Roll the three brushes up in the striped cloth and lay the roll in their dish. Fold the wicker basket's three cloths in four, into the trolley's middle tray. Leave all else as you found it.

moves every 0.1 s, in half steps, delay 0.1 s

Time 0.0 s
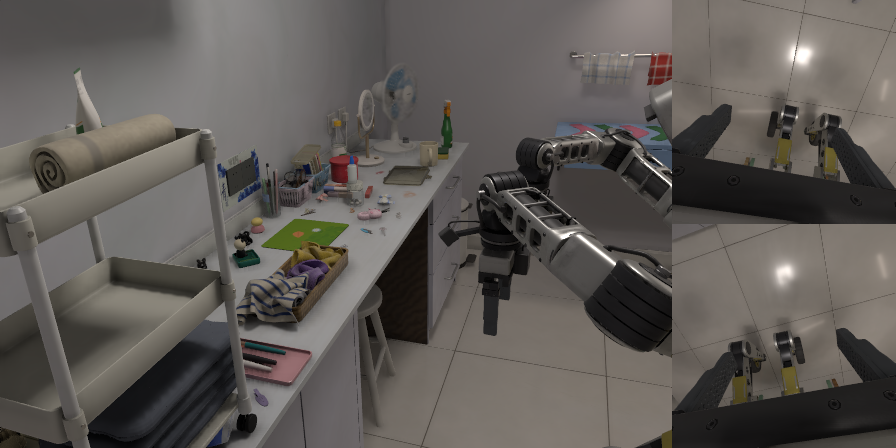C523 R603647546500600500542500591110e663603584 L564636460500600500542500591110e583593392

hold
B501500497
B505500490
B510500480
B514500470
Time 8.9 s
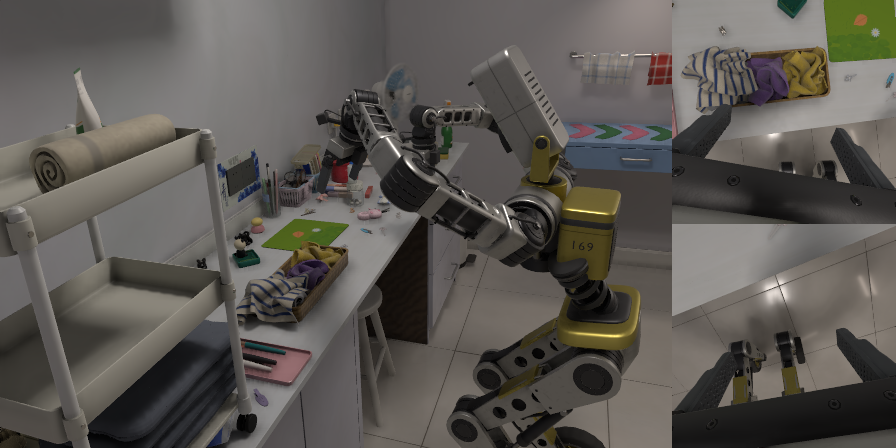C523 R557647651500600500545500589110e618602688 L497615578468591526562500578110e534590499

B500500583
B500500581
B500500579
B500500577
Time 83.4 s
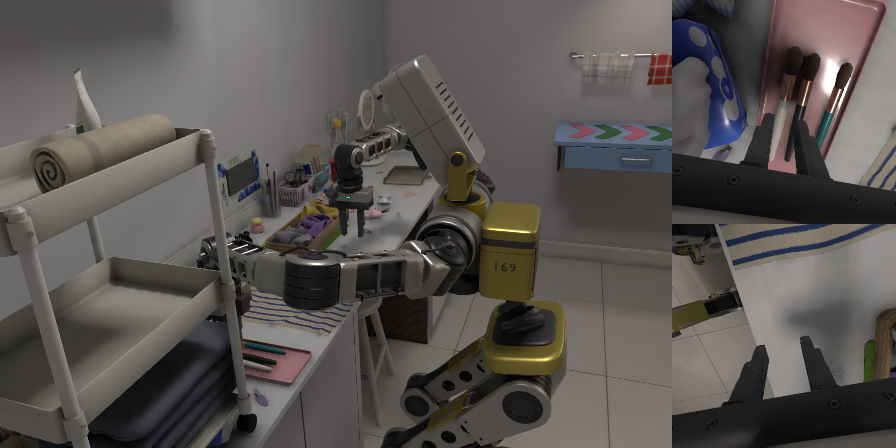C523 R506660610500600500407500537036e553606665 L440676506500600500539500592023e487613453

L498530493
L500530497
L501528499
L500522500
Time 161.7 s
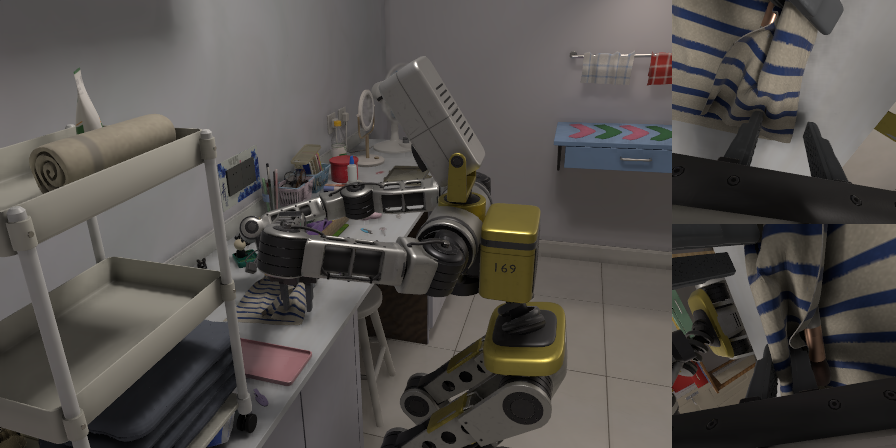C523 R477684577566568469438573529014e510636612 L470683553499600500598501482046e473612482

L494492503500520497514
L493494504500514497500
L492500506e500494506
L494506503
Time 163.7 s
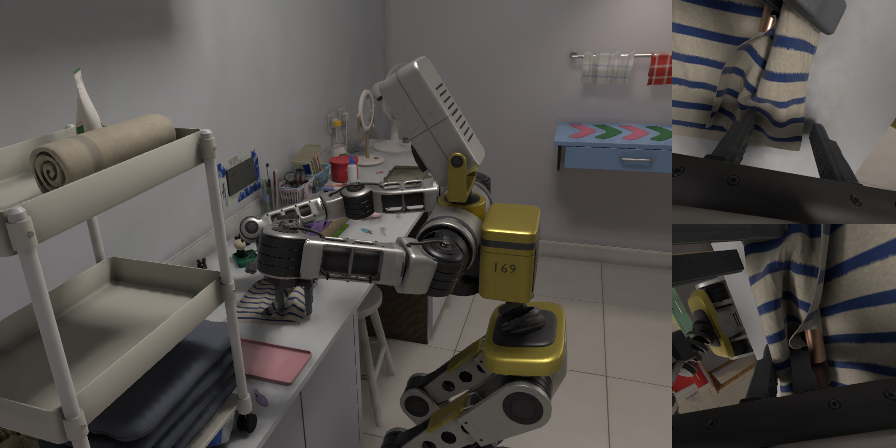C523 R477684577566568468438573529014e510636612 L468685554499600500596501472060e473613483

hold
hold
L503498500501500499494
L503498500500500497486
L504500498
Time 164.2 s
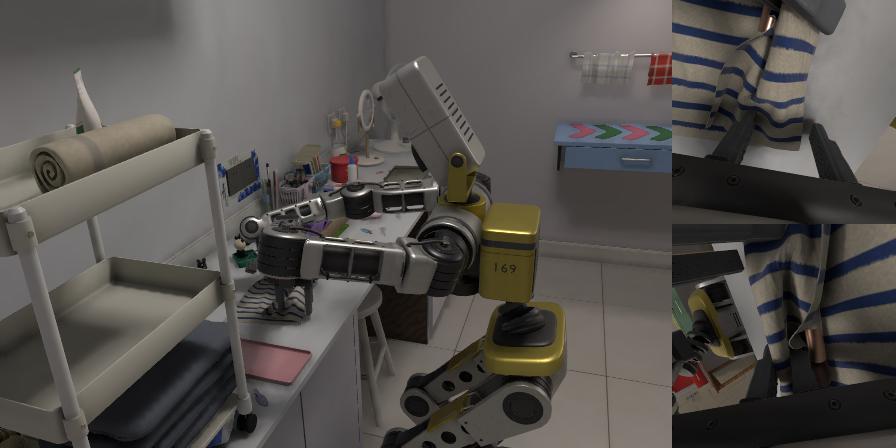C523 R477684577566568468438573529014e510636612 L468685554500600500596500472054e473613483

L506500497500500500494
L506500497
L506500497
L504500498
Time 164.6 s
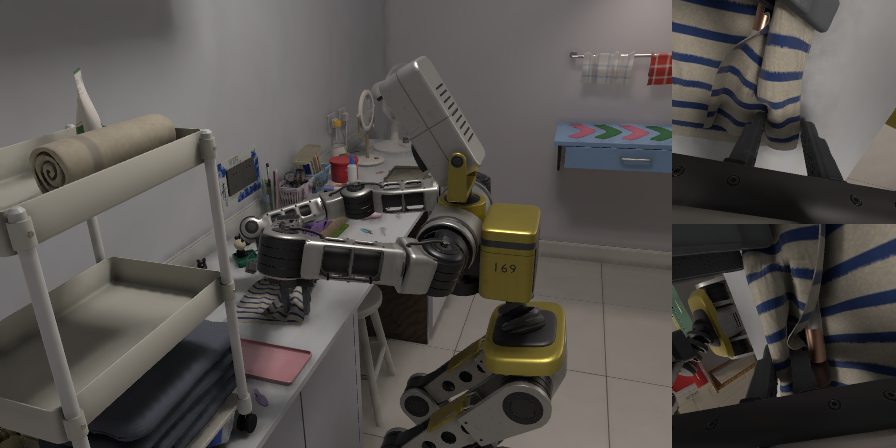C523 R477684577566568469438573529014e510636612 L469685553500600500596500472040e473613483

hold
L501500499
hold
hold
hold
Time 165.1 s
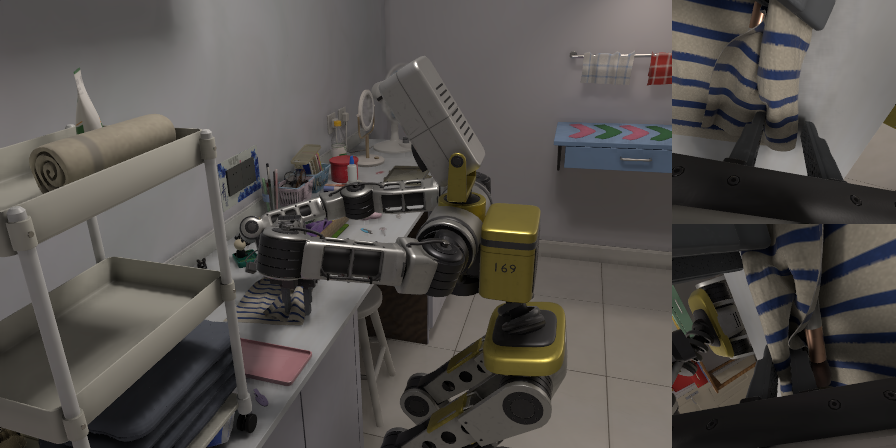C523 R477684577566568469438573529014e510636612 L470685553500600500596500472040e473613482

hold
L501502501
L501506501
L500506500
L501506499
L500508500
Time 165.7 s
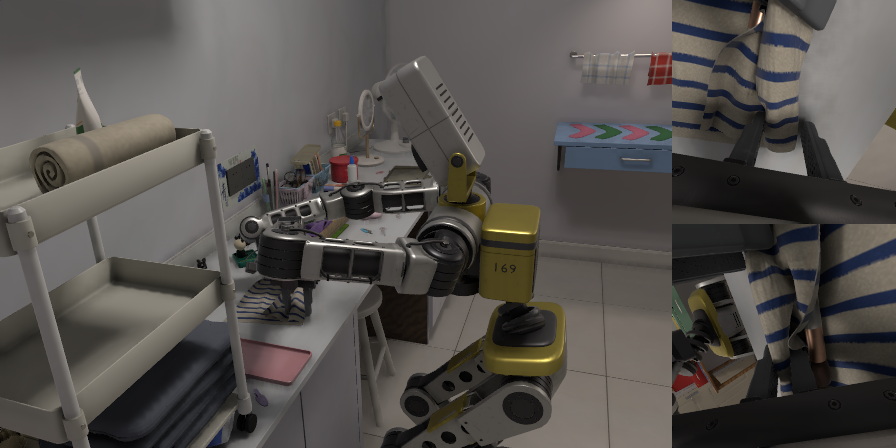C523 R477684577566568469438573529014e510636612 L470686553500600500596500472040e473614483

L500508500
hold
hold
hold
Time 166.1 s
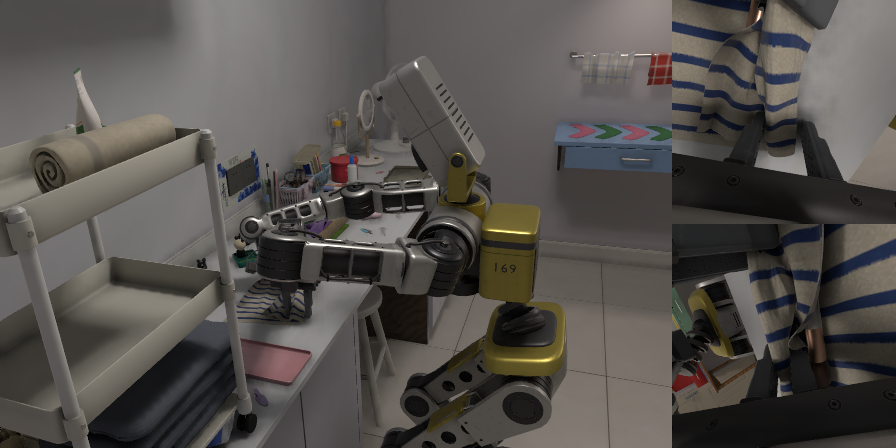C523 R477684577566568468438573529014e510636612 L470687553500600500596500472040e473614483

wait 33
L499500501500500500492
L496500502500502500486
L494500503
L494500503500500500490
L494500503500500500490
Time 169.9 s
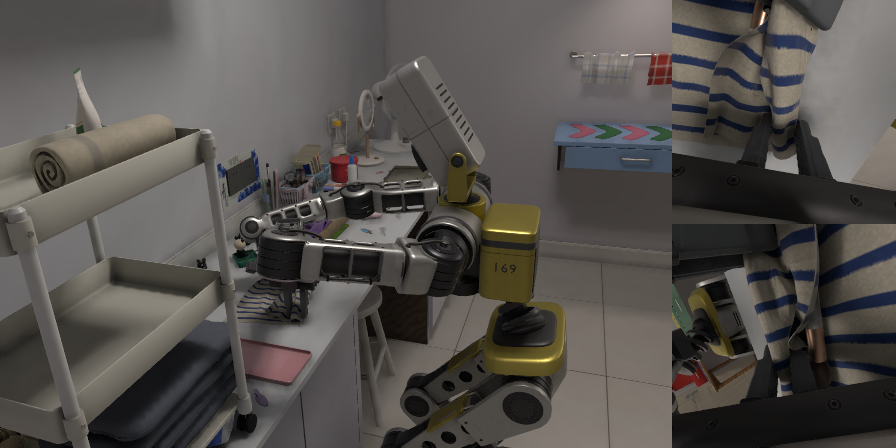C523 R477684577566568469438573528014e510636612 L469687553500600500596500472026e473614483

L496502502500500500491
L497500503500500500492
L501500501500500500494
L501502501500502500494
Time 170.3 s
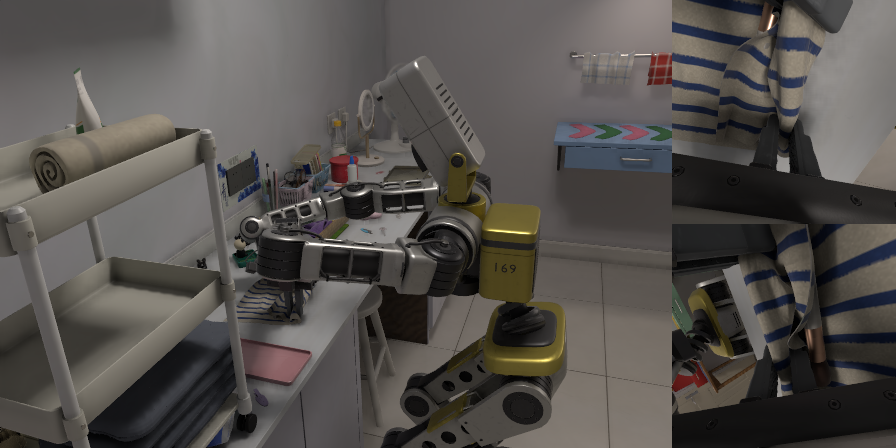C523 R477684577566568468438573528014e510636612 L468687554500600500596500472012e472614484

L501502501500502500494
hold
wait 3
R497494500504500504500 L499492501498502496500
R497486500507500507500 L497484503497502492500
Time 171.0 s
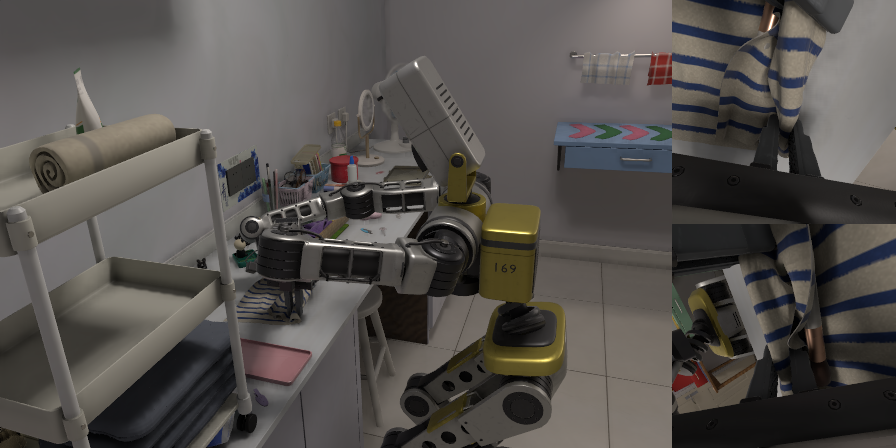C523 R477684577566568468438573528014e510636612 L468687554500600500596500473012e472615484

R499482501509500508500 L497478503496502490500
R497482500507500510500 L496476504496502490500
R493484502504500510500 L492480506494502489500
R490490504504500510500 L487484507494500489500
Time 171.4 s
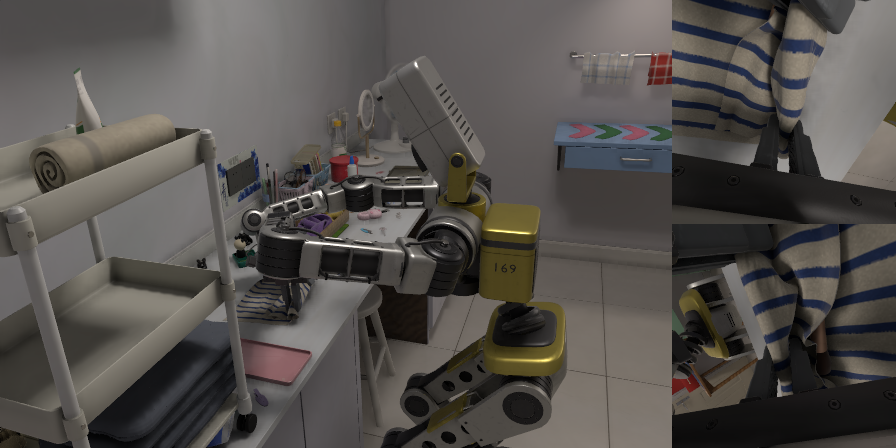C523 R476680578561574472433567532014e510632616 L467683554507600497596492472011e472614485

R487494505506500511500 L485490507494500486500
R485496505507500513500 L482492507493500485500
R483498506506500511500 L480494509494500486500
R482498507505500513500 L480494512495498487500e498500531
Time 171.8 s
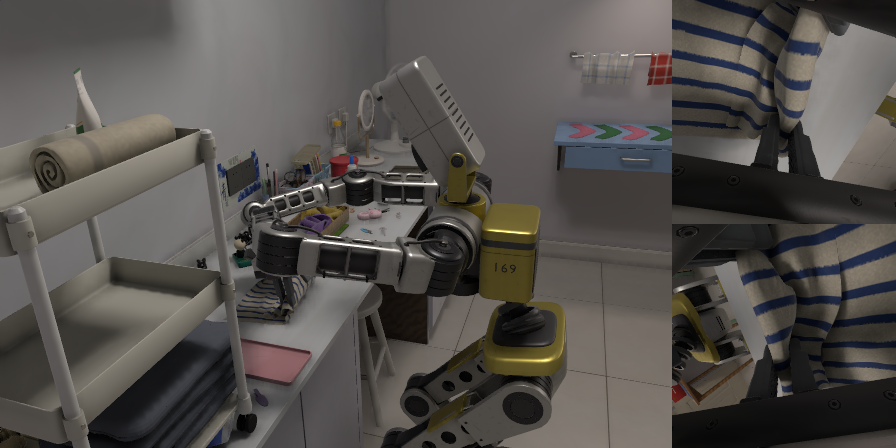C523 R473679579555580475428560534014e511629617 L464680555517598491594481472011e471615490

R482500507505500513500 L479496510494498489500
R480502509506500511500 L478498512496500490500
R480504509506500511500 L476502510496500490500
R482504507506498511500 L478502509496498490500
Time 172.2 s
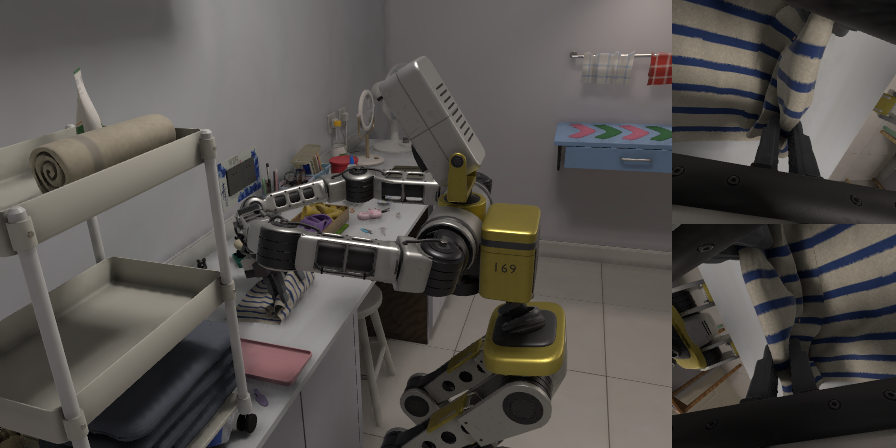C523 R469678581547585478423552537014e511627617 L460680557526596488592472472011e471616497

R485506507506498511500 L483502509496498493500
R485506505504500510500 L483504506497498494500
R487508505506500508500 L486504506497496494500
R490508504506500508500 L487504505497496494500
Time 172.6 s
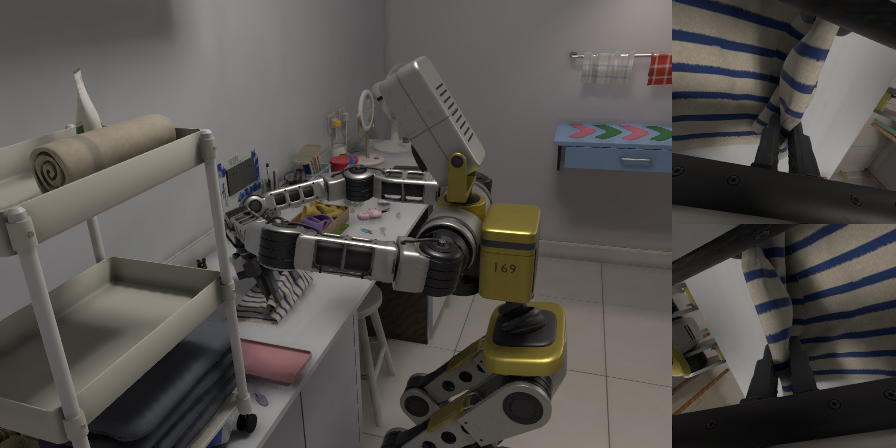C523 R465679583540590481419544538014e511626617 L456681559532594485590465473011e470619503

R492510503504500507500 L489506503
R494510503 L490506504497496497500
R497512500501502501500 L493506502
R500512500 L497508500
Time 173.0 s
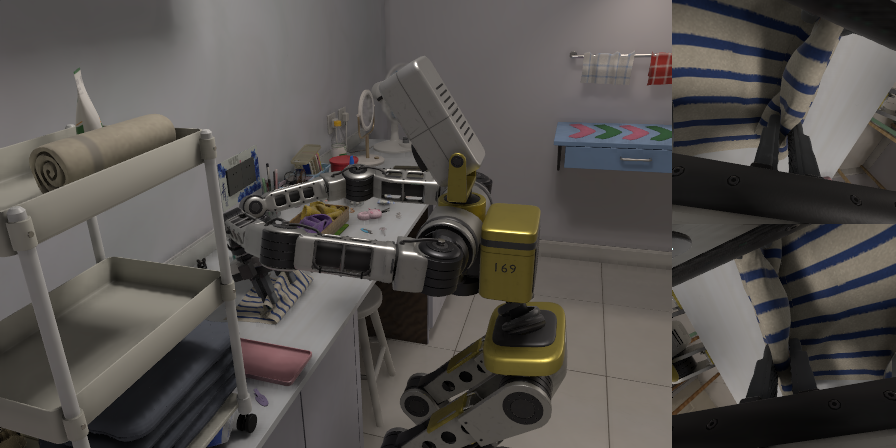C523 R463681584536592484417540539014e511626617 L454682560535592483589462473011e471621507

R503512500501500501500 L499508501
R503512500 L499508501
hold
R501504499
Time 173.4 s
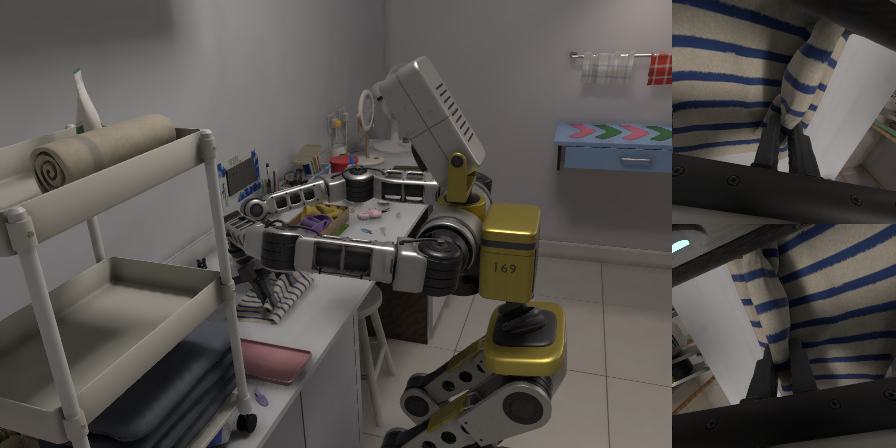C523 R463683584535592484416539539014e511627618 L453684560535592483588462474011e470622508

hold
hold
R501504499501500499514
hold
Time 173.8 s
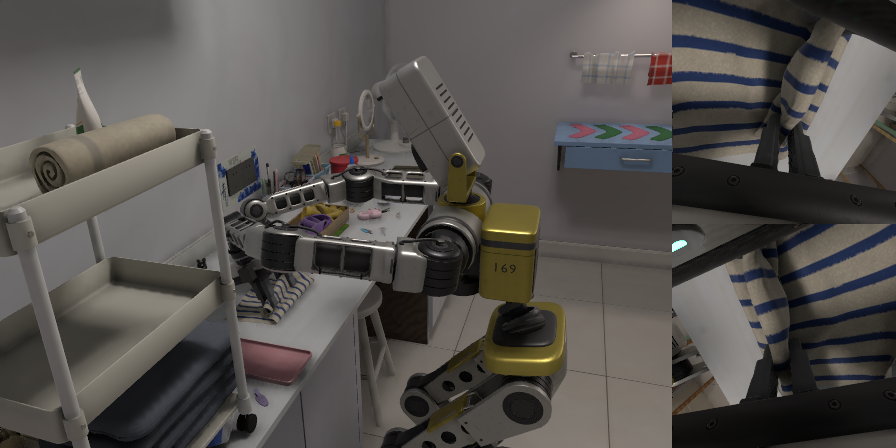C523 R463683584535592484416539539014e511627618 L453684560535592483589462474011e470622508

hold
R503502500500502500500 L500500500
hold
hold
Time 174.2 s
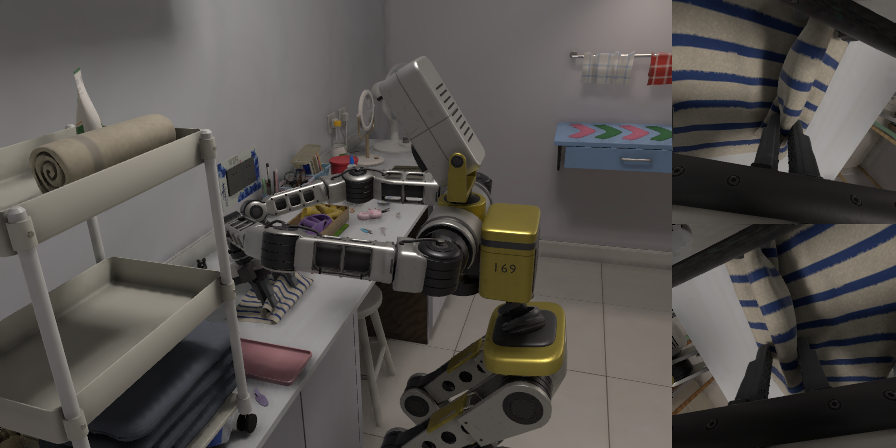C523 R463684584535592484417539539028e511627618 L453684560535592483589461475010e470622508

L499502499500500500514
R500500500
L500502500
L500502500
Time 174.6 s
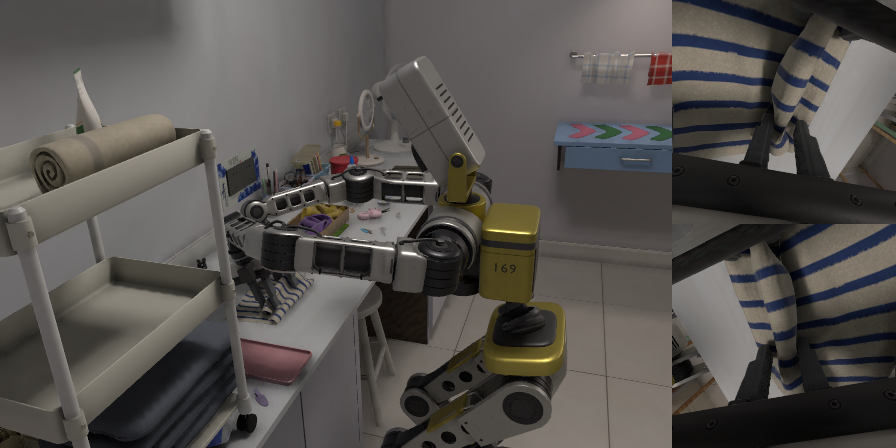C523 R463684584535592484417539539028e511627618 L453684560535592483589462474024e470622508

R496494502 L497494503
R492482503e497486486 L493482504
R486466506 L486466506501500501500
R480450509501500501500 L482454507503500503500
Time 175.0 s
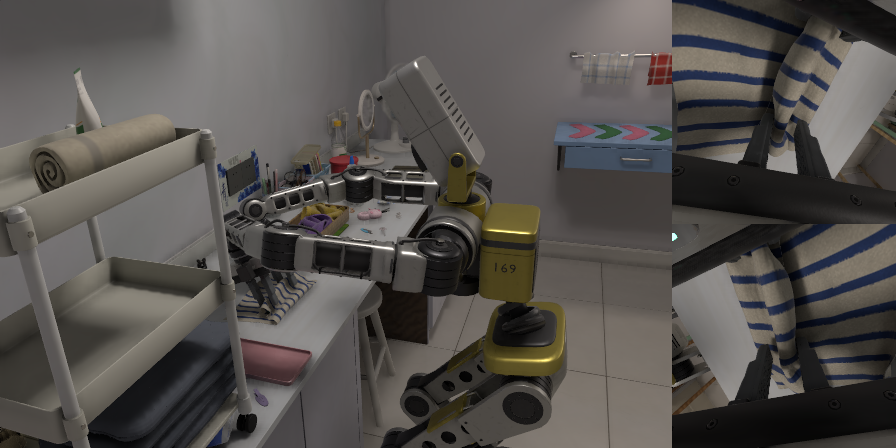C523 R462682584535592484417539540028e511626616 L452683560535592483589461475024e471622509

R485454510503500506500 L486456506506502508500
R496470507506498514500 L497472503509506514500
R507484504509500520500 L504484498510508518500e502470460
R511492503510500521500 L507490496510506518500
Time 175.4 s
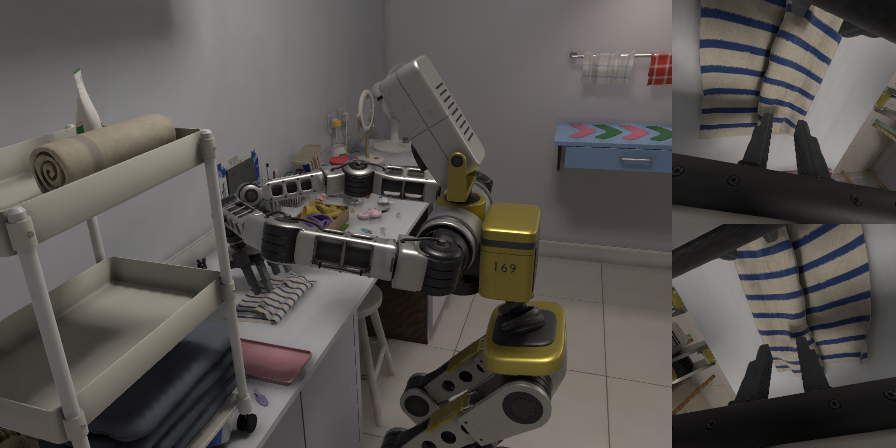C523 R459673586531594487415533540028e511621616 L450674561529595486590468471024e471617507

R513494501509500520500 L508490494510506518500
R511494500509500520500e521466536 L507490496510508518500
R513494501509500520500 L507490496510508518500
R513494501509500520500 L507492496510506518500
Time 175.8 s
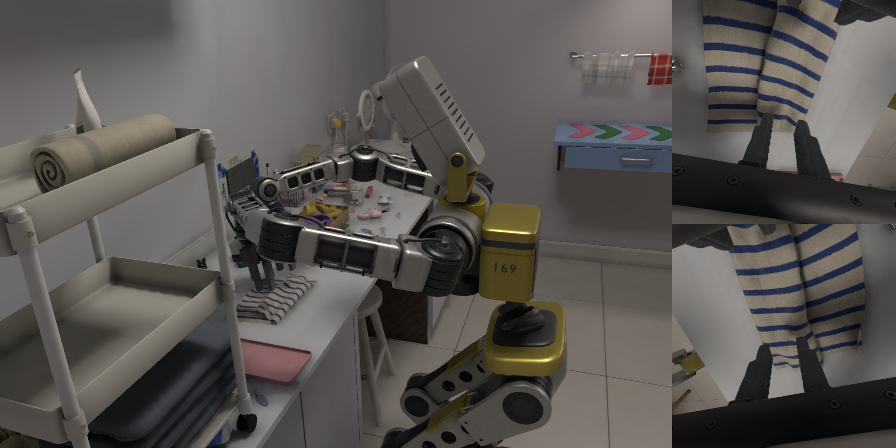C523 R462672586515599494411516542028e516613626 L451672560514599493592484464024e472612498

R510494501507500518500 L506492497509506517500
R508494500506500514500 L506492497507504513500
R506498500503500508500 L504496498504502507500
hold
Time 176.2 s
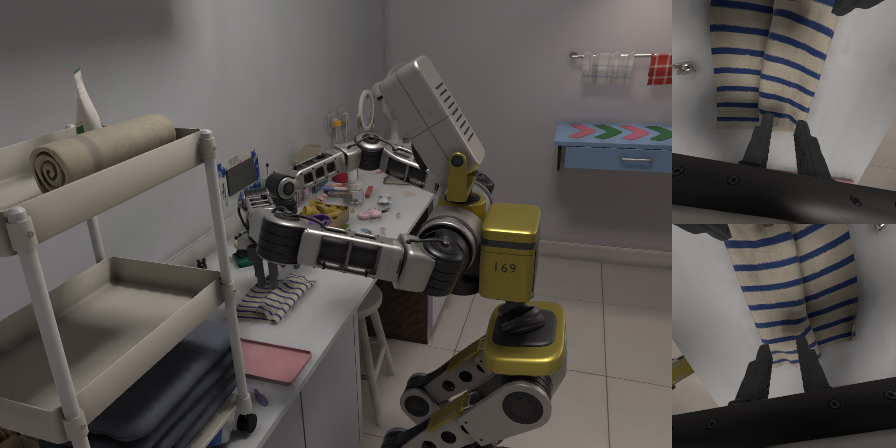C523 R464670586502600500409502542028e519608632 L453670560501600499591498460024e473610491

L500500500
L500500500500500500500
L500500500
R497502500500500500503 L497504500500500500503
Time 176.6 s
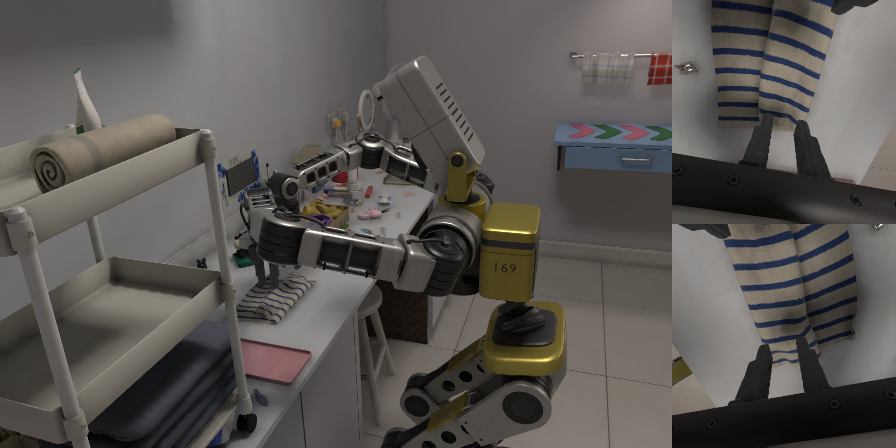C523 R465670586500600500409500542028e520608632 L453670560500600500591500459024e473609490

R493508502500498500500 L494510503
R487516502500498500504 L489518506500500500505
R482524502500498500500 L486524509500498500500
R479528502500496500504 L483528509500498500505
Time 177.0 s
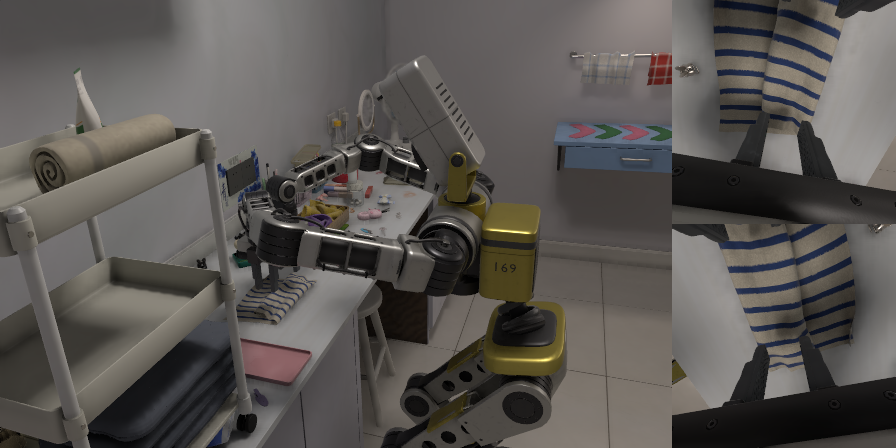C523 R463673587500600500409500542034e519609632 L451673560500600500591500460033e472611491

R479528502500496500500 L483528509500498500500
R482528502500496500500 L486528509e497508514
R487530502 L490532507
R493528502e494508492 L493528504
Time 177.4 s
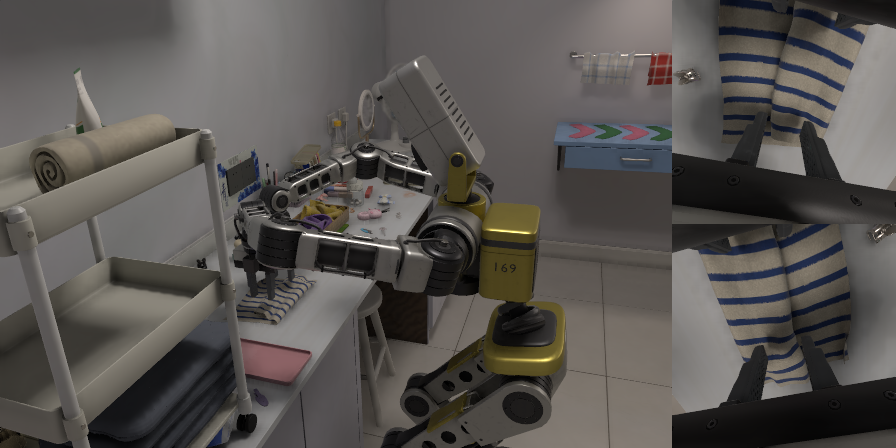C523 R458679587500600500408500539038e516614629 L448679562500600500592500461038e471614494

R497522500e497502494 L497524500
R499512499e499504499 L500514500501500501503
R500506500
hold
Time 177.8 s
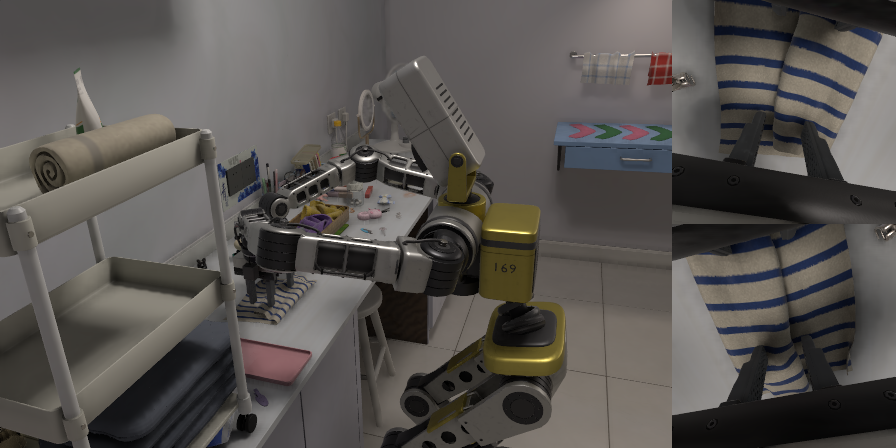C523 R458683587500600500408500539038e516616628 L447684563500600501592500461041e471616495

L500500500
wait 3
R500502500 L500502500
R500506500 L500506500499498499500
R500508500 L500508500
R500510500 L500508500
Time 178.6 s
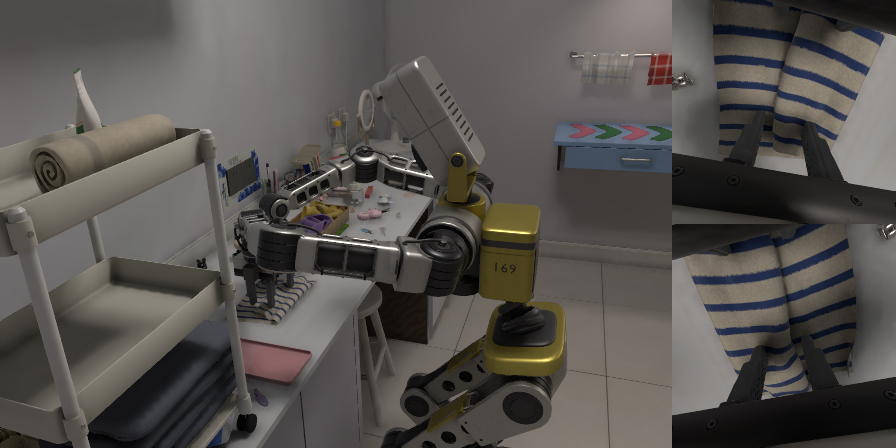C523 R458684587500600500408500539038e516616628 L447684563500600500592500461041e471616495

R500510500 L500510500
R500500500 L500500500
hold
hold
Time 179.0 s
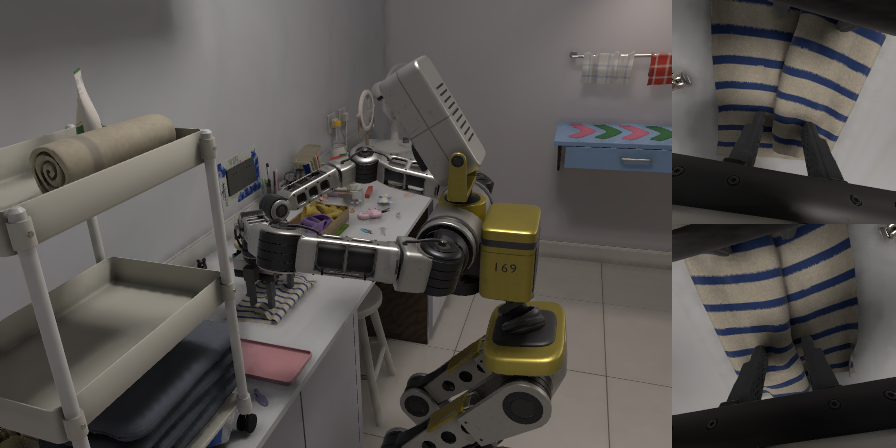C523 R458684587501600500408501539038e515616628 L447685563501600500592499461041e471617496

hold
hold
hold
R499500501500500500505 L500500500499500501503
R499492501 L500490500
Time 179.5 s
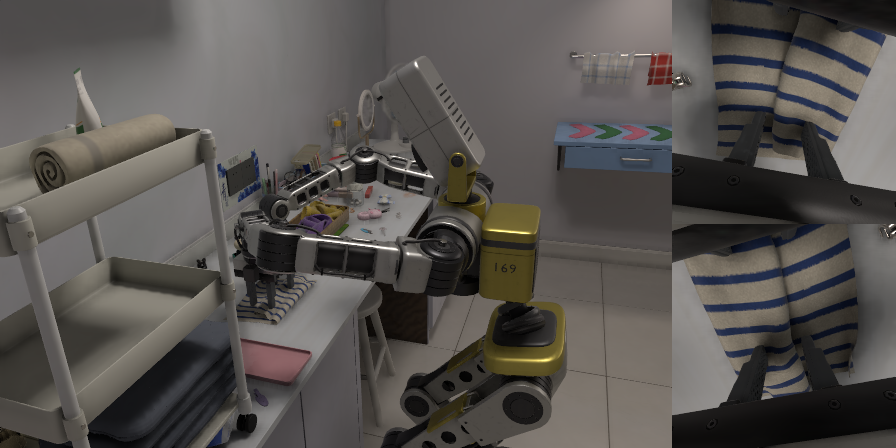C523 R458684587500600500408500539038e515616628 L447685563501600500592500462041e471617496

R501484499501500501531 L501482499501500501526
R510484496 L510482496501500501500
R520488491500500500532 L520488491500500500532
R527494487 L527494487
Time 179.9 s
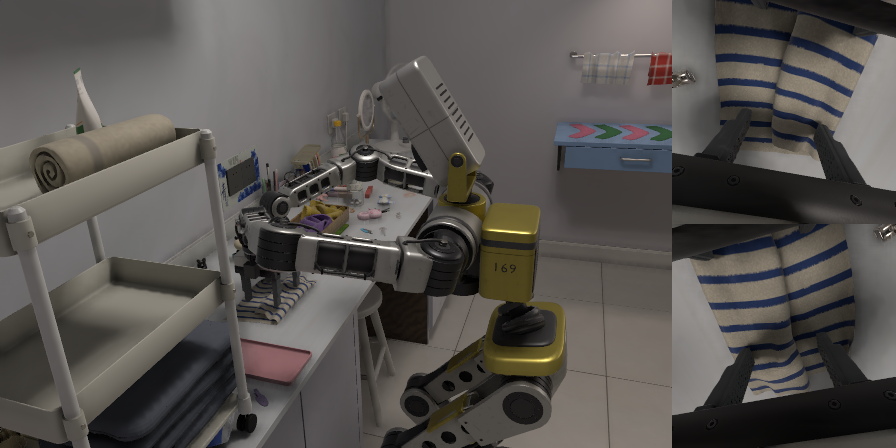C523 R459682587500600501408500539069e516615629 L448682562499600500592501462070e471615494

R529500484500500500505 L529500487500500500505
R522506488 L521506490
R513512495 L513512495
R504518498 L506518497
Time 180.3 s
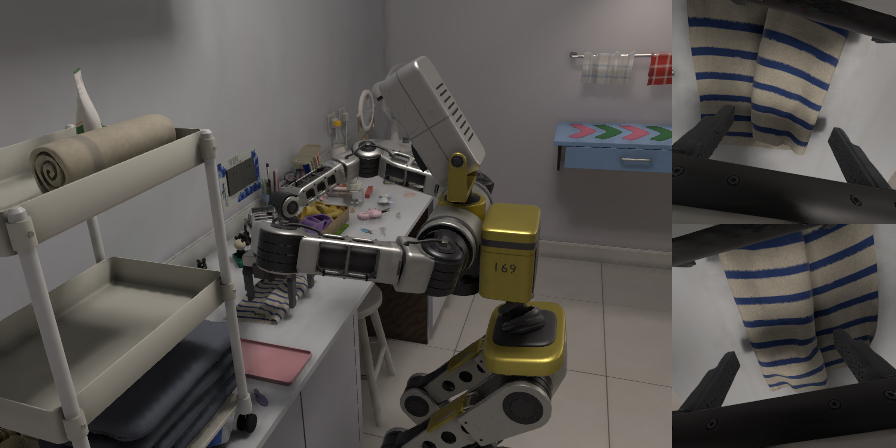C523 R464682584500600501408499539104e517613631 L454682560499600500592501461104e471614491

R501522499 L501522499
R500522500 L500522500
R500518500e500504500 L500518500
R500510500e500496497 L500510500
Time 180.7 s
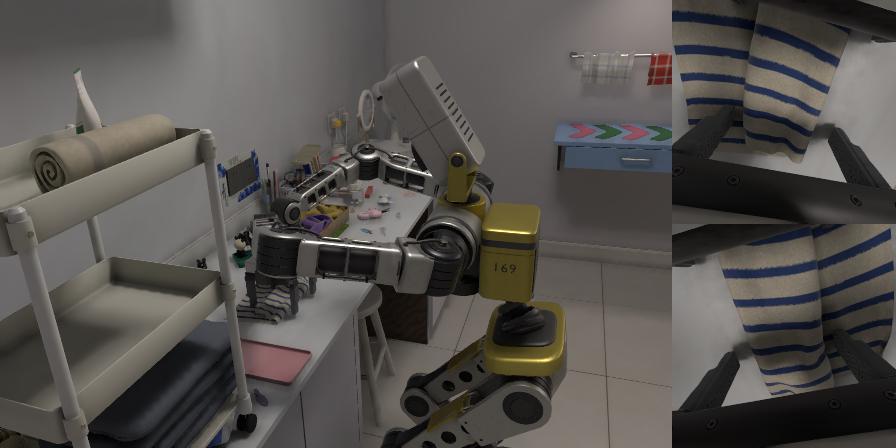C523 R465686584500600500408500539104e517616631 L455686559500600500592500462104e471616490

Re501500501
hold
hold
R503500500 L501500499
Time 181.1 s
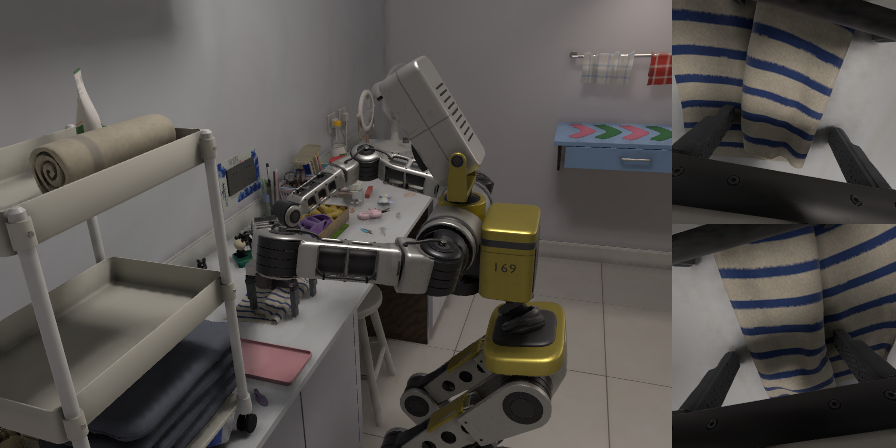C523 R465687584500600500408500539104e517616631 L455687559499600500592500462104e471617490

R506500497 L506500497
R510500496 L510500496
R514500494 L514498494e503490494
R515500493 L515498493
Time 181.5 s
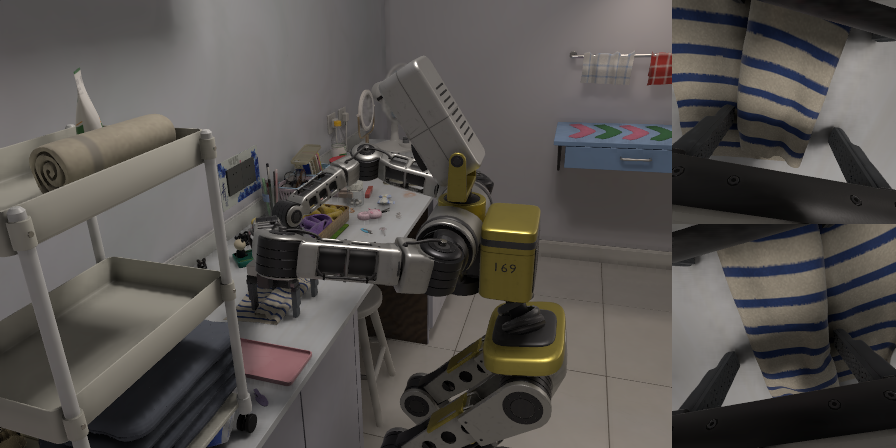C523 R466687583500600500408500539104e517615631 L456687559499600500592500461104e471617490

R514498494 L514500494
R514498494 L514500494
R514500494499500499500 L514500494
R515500493 L514500494
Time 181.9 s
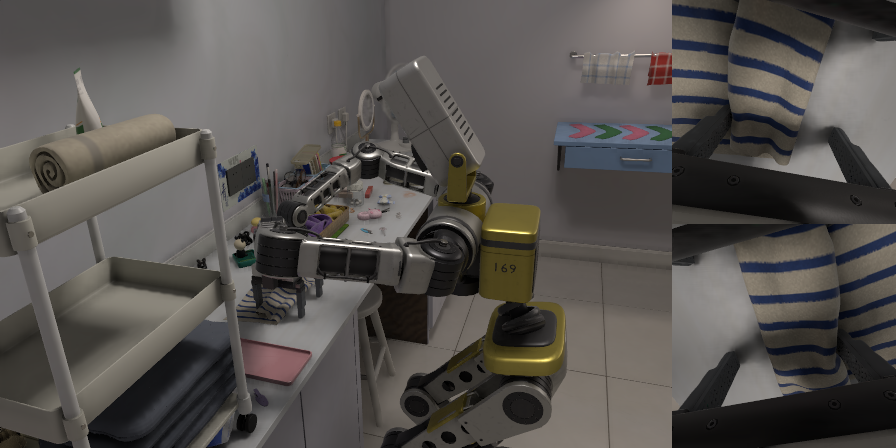C523 R469687582500600500408500539104e518615632 L459687557499600500592501462104e471616488

R515500493 L514500494
R514500491e503490500 L515500493
R513500493 L514500494
R511500494 L510500496
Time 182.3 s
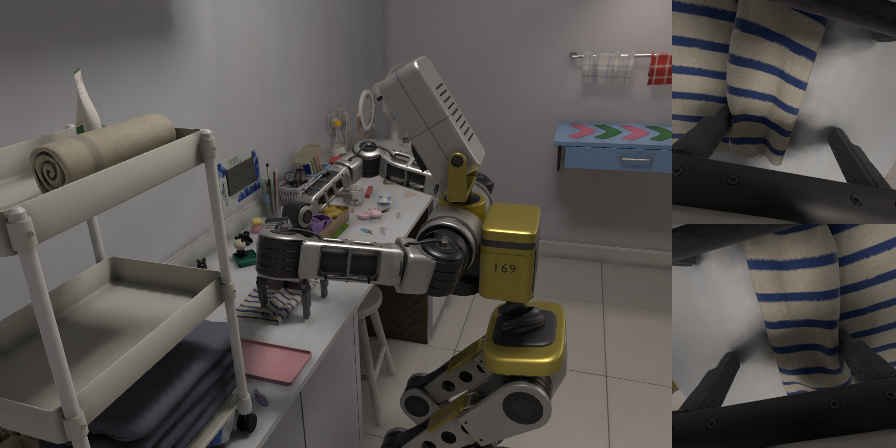C523 R472687580500600500408500539104e518614633 L462687556499600500592501462104e472615486

R507500498 L507500496499502499500
R504500498
hold
hold
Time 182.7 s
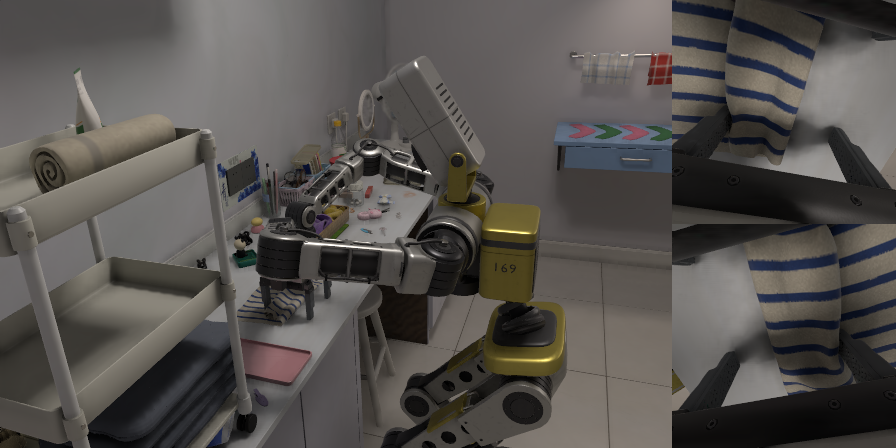C523 R474687580500600500408500539104e519613633 L464687555500600499592500461104e472615485

R493500504500500500482 L493500504501498499482
R485500507500500500466 L486500506503498500466
R483500506 L485500507
R483500506500500500492 L485500507500500500490
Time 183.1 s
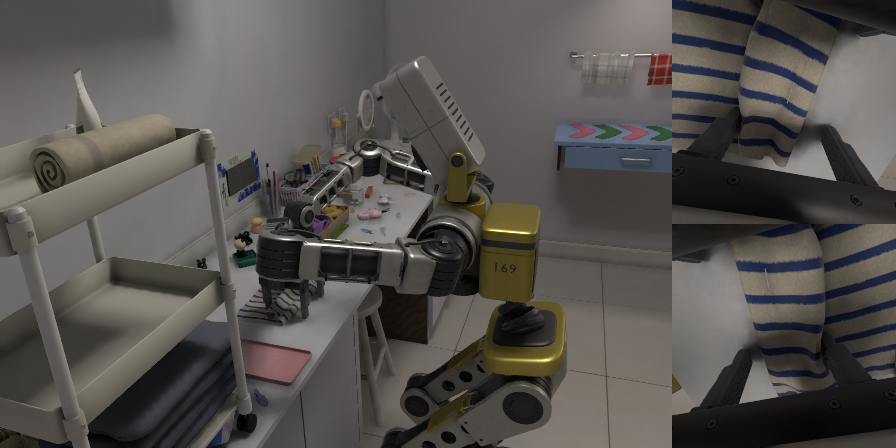C523 R473687580500600500408500539070e518613633 L463687556500600500592500461072e472616486

R487500507 L487500507
R490500504499500501493 L490500504500500500493
R492500503 L492500503
R492500503500500500493 L492500503500500500493
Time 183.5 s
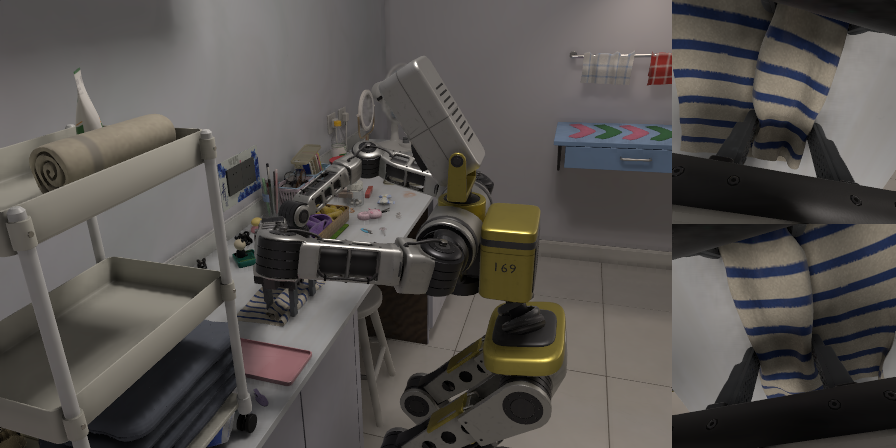C523 R470687581500600499408500539055e518614633 L460687557500600500592500461055e471616487

R493500504 L493500504
R494500503500500500494 L494500503500500500494
R494500503 L493500502
R493500502501500501494 L493500502500500500494
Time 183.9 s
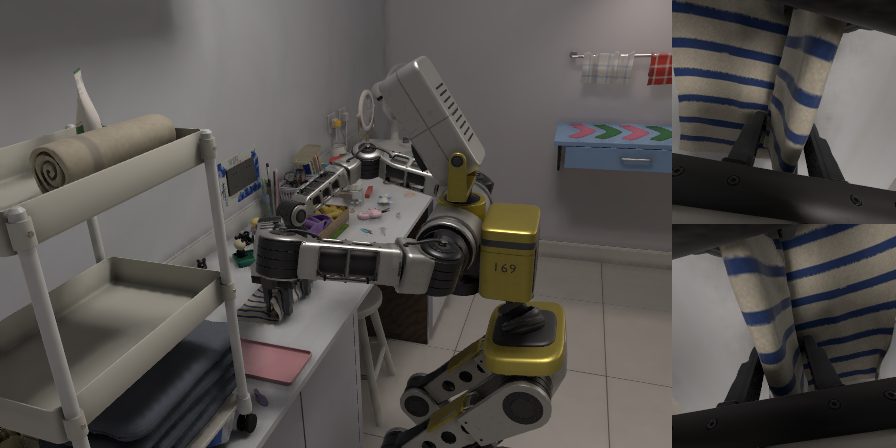C523 R468687582500600499408500539042e518615632 L458687558500600500592500461042e471616488

R494500503 L496500502
L497500503
hold
hold
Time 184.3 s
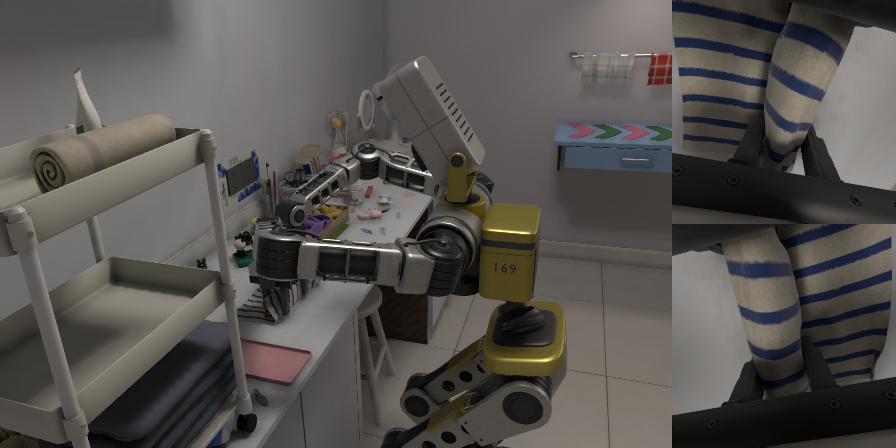C523 R467687583499600500408500539036e517615632 L457687558500600500592500461036e471617489

R500500500500500500494 L500500500500500500494
hold
hold
hold
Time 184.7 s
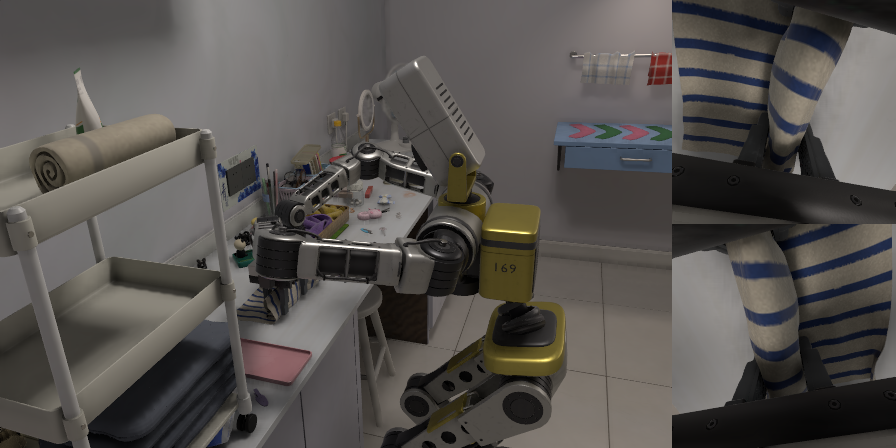C523 R467687583499600500408500539032e517615632 L457687558500600500592500461030e471617489

hold
hold
R500500500499500499490 L500500500499500501490
R500500500500498497490 L500500500499500501490
R500502500501498499490 L500500500500500500490
